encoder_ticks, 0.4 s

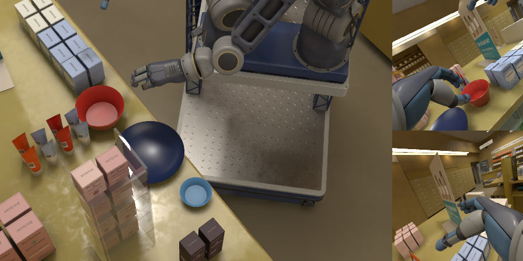R joints 68 -31 7 144 21 -14 56, 398 -448 285, 82 -48 -32, -46 -88 15, 81, tips 13 -10 103, 18 89 104, 3 90 105, -11 90 102. L joints -29 14 15 122 126 33 -126, 511 -308 132, -3 -60 -80, -50 70 -51, 26, tips 13 -20 105, 20 -59 105, 5 -59 105, -9 -34 56. Torso joints 546. Camera 1332 -90 1420, -48 -5 -88, -14 99 2
2817,1695,2127,3686,2287,1885,2684,81,13,-10,103,18,89,104,3,90,105,-11,90,102,1716,2204,2220,3430,3485,2425,620,26,13,-20,105,20,-59,105,5,-59,105,-9,-34,56,546

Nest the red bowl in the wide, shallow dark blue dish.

2817,1695,2127,3686,2287,1884,2684,81,13,-10,103,18,89,104,3,90,105,-11,90,102,1658,2300,2208,3380,3546,2422,499,26,13,-20,105,20,-58,105,5,-58,105,-9,-34,56,546
